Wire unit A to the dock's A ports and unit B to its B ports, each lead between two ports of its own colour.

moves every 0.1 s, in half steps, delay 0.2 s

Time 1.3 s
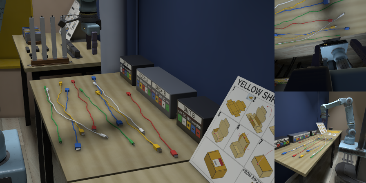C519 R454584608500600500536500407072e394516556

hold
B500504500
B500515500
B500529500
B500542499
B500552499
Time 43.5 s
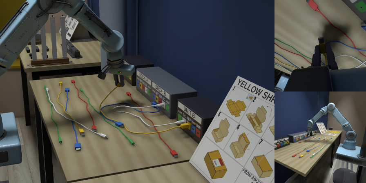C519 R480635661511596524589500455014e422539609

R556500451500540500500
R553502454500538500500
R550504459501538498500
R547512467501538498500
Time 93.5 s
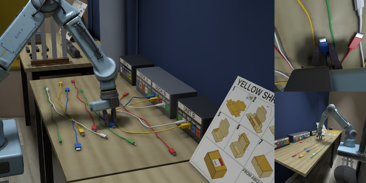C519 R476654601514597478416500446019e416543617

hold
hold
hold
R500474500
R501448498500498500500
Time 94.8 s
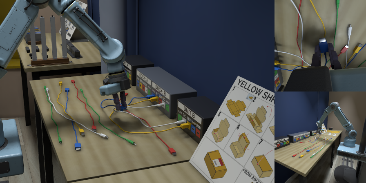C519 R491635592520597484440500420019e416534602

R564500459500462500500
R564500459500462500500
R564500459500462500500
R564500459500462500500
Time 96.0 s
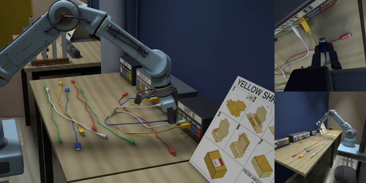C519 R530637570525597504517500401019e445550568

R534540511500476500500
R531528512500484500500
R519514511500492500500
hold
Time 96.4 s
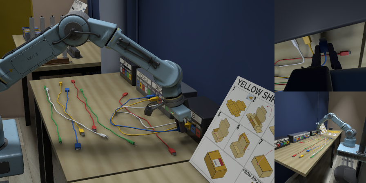C519 R538646571523597509535500406019e452560564

R500498500
hold
R501500498
R506498502
R514498505
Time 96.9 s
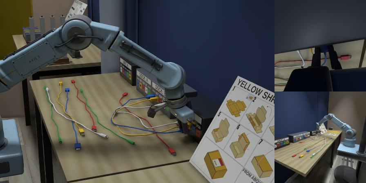C519 R538646572523597509536500407019e453561564

R515498506
R514500505501500498500
R513500506
R514500507
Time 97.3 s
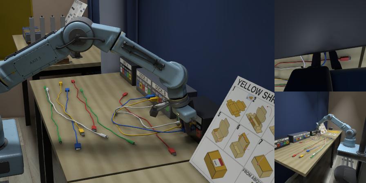C519 R540645572523597509536500407019e454563565

R514500505
hold
hold
R518500505
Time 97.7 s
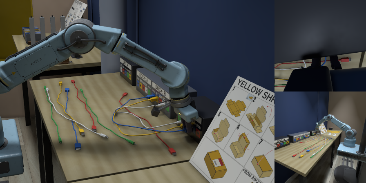C519 R541645573523597509535500406019e455564565

R526500508
hold
hold
R506500502
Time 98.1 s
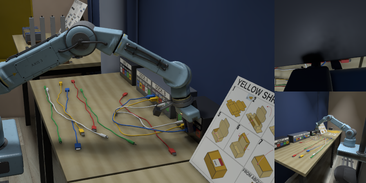C519 R542645573522597509535501406019e456566566

R497500498
hold
R494498498500500500500
hold
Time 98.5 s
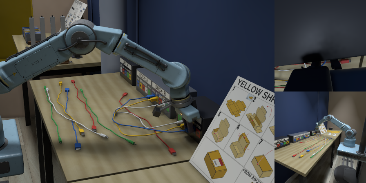C519 R542645573524597509536500407019e455564565

hold
R494498498499500502510
R494498498499500502505
hold
hold
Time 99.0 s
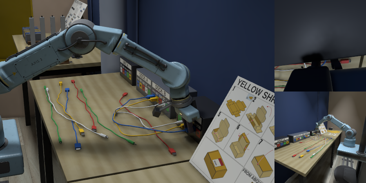C519 R542645573524597509536500407024e455564565

R498490499500502500500
R496470499500504500500
R493458500500512500500
R494462498500526500500
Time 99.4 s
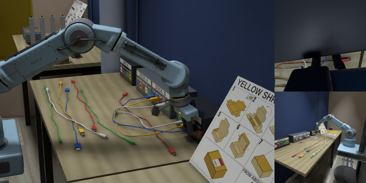C519 R541643573524597509535500406024e454562566

R495474497500534500500
R495476497500536500500
R493480493500536500500
R492486487500536500500
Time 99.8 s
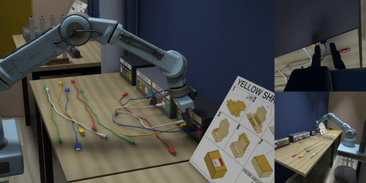C519 R540635572525597502509500400024e451558570

R492492480500536500500
R491498477500536500500
R491502474500536500500
R490502476500536500500
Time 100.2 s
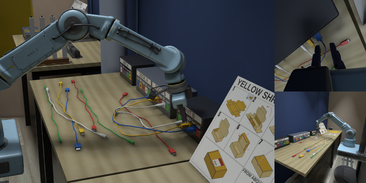C519 R538634568525597496482500402024e449556573

R491502474500536500500
R489502473500536500500
R488504475500538500500
R490504476500538500500
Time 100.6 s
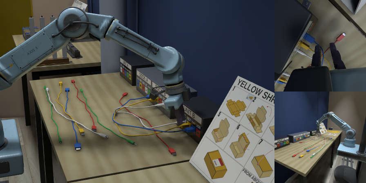C519 R536634562523597489455500410024e448555576

R491502474500536500500
R489502473500536500500
R488502475499536502500
R490504476499536502500
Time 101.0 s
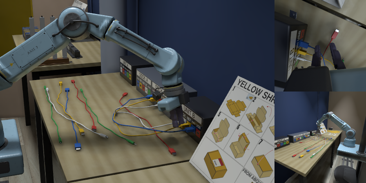C519 R534635557520597484435501424024e449556578

R490506476500536500500
R490508476500536500500
R490510476500536500500
R490510479498536499500
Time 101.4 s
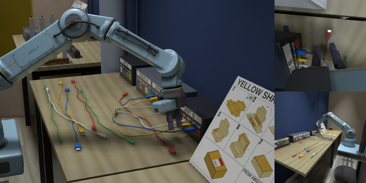C519 R531636552514597479417500444024e450559580

R489510480500534500500
R493510485500528500500
R496508488500518500500
hold
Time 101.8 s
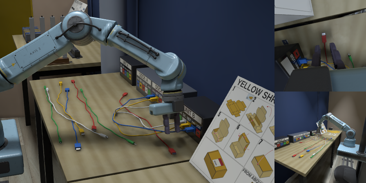C519 R529638547508597476405500468024e451561581

hold
hold
R501516503
R502536504
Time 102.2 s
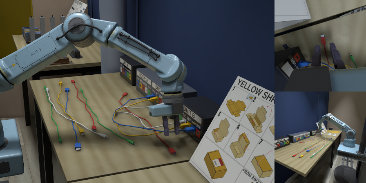C519 R529639547508597476405500470024e452562581

R503552507
R501558506
R502552504
R502540501
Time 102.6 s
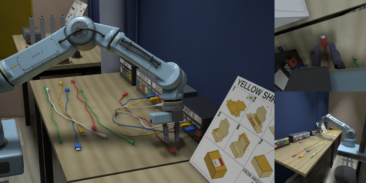C519 R530648548508597476405500469024e454567582

R500522500
R499512502
R500504500
hold
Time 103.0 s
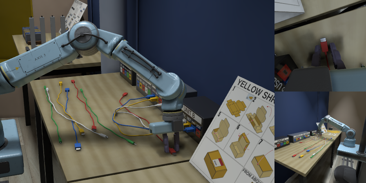C519 R530654548508597476405500469024e456570583

R500502500500502500476
hold
R502502501500500500500
hold
hold
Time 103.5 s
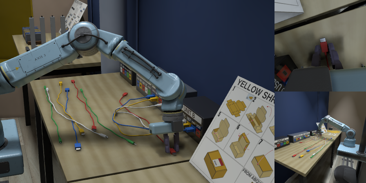C519 R530654548508597475405500470015e456570583

hold
hold
hold
R500478500
R500452500500498500500
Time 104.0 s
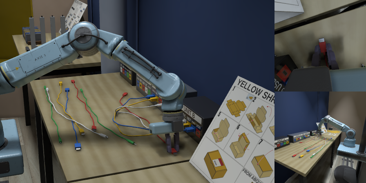C519 R530654548508597475405500470015e456570583

R502434501500494500500
R502438504500486500500
R502454508500476500500
R502474511500468500500
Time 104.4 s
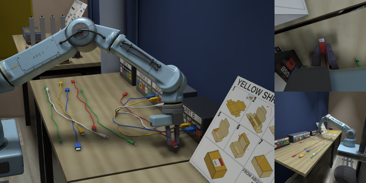C519 R530644549509597476406500467015e453563582

R506486512500464500500
R506484512498462499500
R505484513498462499500
R503486514500464500500
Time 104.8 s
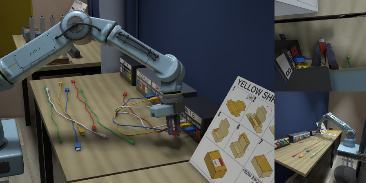C519 R531638551514597478416500445015e450558580

R504490515500464500500
R506492516500462500500
R505496518500462500500
R505500518500464500500
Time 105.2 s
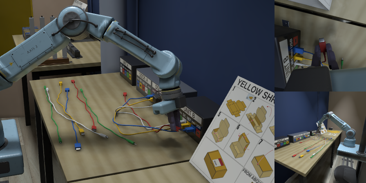C519 R532635554520596483435500424015e448555577

R508502517500466500500
R508506513500466500500
R508508510500466500500
R507510507500468500500
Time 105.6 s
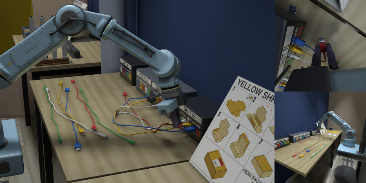C519 R533636558524596489458500409015e447553573

R508514506501470498500
R507514505501470498500
R507514505500470500500
R507514505500470500500
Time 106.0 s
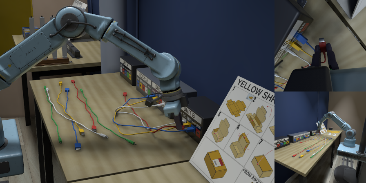C519 R535638560527596496483500401015e448554568

R507514505500470500500
R508512503500470500500
R508514503500472500500
R507514505501472498500
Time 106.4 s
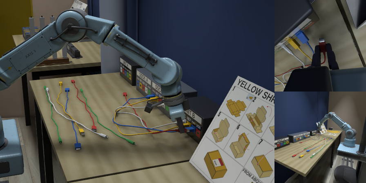C519 R537641561527596502506500400015e450556563

R508512506501470498500
R509512504500470500500
R514512507500476500500
R520508509500484500500
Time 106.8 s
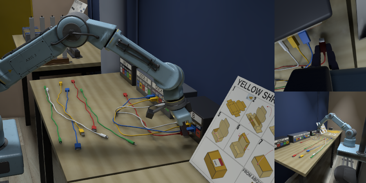C519 R538644561527596507526500403015e452559559

R515504506500492500500
hold
hold
hold
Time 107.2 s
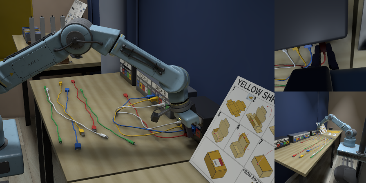C519 R541645563526596510536500407015e454563558

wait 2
R507498505
R514498507
R517500507
R515500503
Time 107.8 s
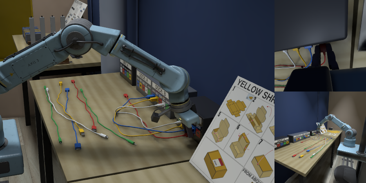C519 R543645564526596510535500406015e455564558

R514500505498500499500
R514500505
R514500505
hold
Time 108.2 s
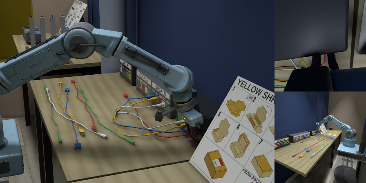C519 R544645564525596509535500406015e456567559

hold
R509500504
R509500504
R517500507
R523500509
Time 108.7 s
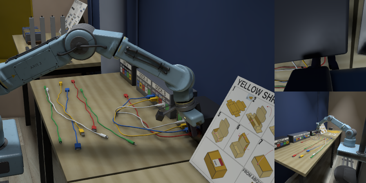C519 R545645564525596509535500406015e456567560

hold
R515500506501498496500
R508500503
R498500499
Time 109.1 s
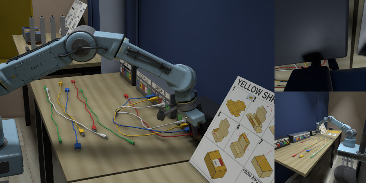C519 R546645565524597509535500406015e457569560

hold
R496500499
hold
hold
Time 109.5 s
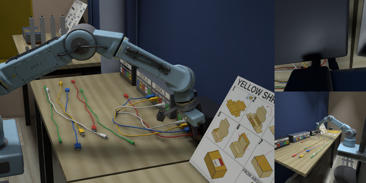C519 R546645565526596510536500407015e456567559

R496500499500500500510
R496500499499500502505
hold
hold
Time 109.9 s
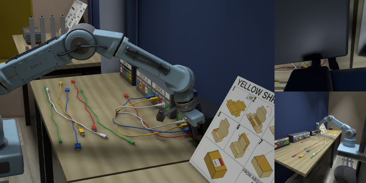C519 R545645564526596509536499407024e456566559

R500496500
R496476499
R488454504500496500500
R472444522500482500500
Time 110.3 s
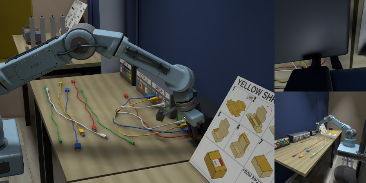C519 R545643564525596509536499407020e455566560

R461450546500470500503
R454470570502466501500
R452492588502468501500
R452504598500468500500
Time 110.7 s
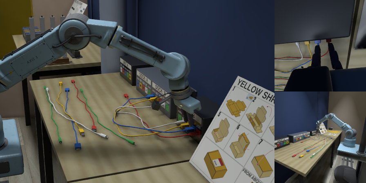C519 R539634571524596513550499413023e449555561

R449502599500468500500
R450502597499468502500
R450502597499466502500
R449502599500466500500
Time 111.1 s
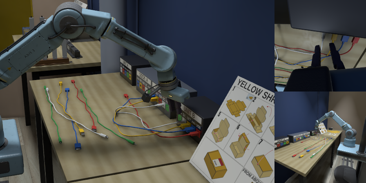C519 R528634592520596519569500428023e445550567

R449502596500468500503
R449502599500468500503
R450502597500468500500
R451500595500468500500
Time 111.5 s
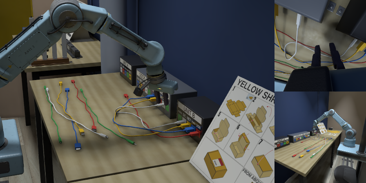C519 R515634616514596523586499450026e442547575

R450502597501468503500
R449502599499468502500
R450502597500468500500
R447504597500468500500
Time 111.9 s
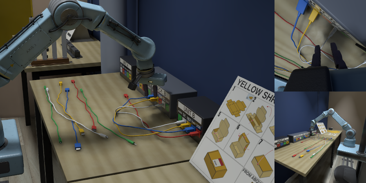C519 R504635636507597525596500472026e441547583

R449506596500468500503
R450506597500468500503
R451506595500468500500
R449508596500468500500
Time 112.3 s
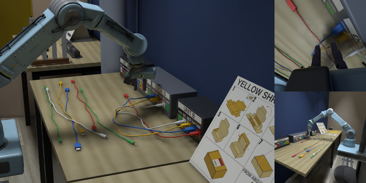C519 R493636657501597526600500496029e440550593

R451508592500468500500
R458508578500472500500
R468508561500480500500
R482504534500490500500
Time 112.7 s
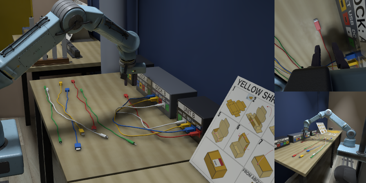C519 R484637675496597525599500517029e439556604

hold
R501498498502500501500
hold
hold
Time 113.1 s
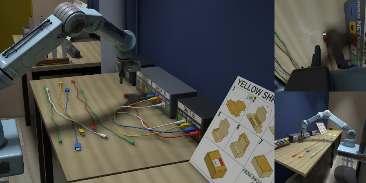C519 R480638681494597525597500523029e439557607

R499518502500498500500
R501538503
R499556504500498500500
R499560504500496500500
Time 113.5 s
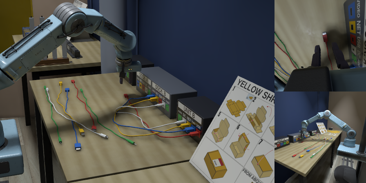C519 R480640681494597525597500524029e440559607

R499554502
R500540500
R500524500
R500514500
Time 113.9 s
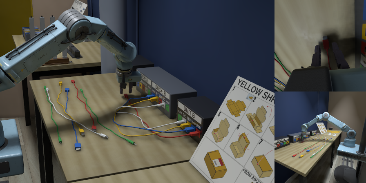C519 R480653681493597525597500526029e443565609

hold
hold
R501504498500500500471
hold
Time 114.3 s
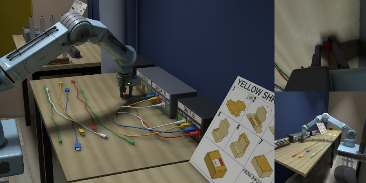C519 R480654682493597525597500526029e443565609

hold
hold
hold
hold
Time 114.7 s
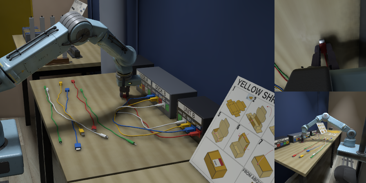C519 R480654682493596526597500526015e443565609

hold
hold
R500480500
R501454498497502501500
R503430495500506500500
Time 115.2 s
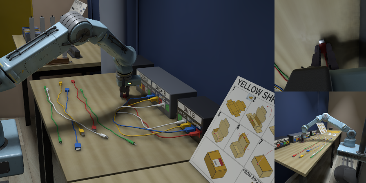C519 R480654681493596525597500526015e443565609

R506428487500512500500
R513442475500524500500
R518462466500534500500
R524478458500538500500
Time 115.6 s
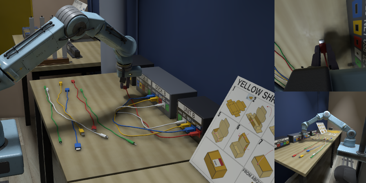C519 R481640679495597525598500519015e439556606

R523486455500536500500
R526492452500536500500
R528498449500538500500
R527500446500538500500
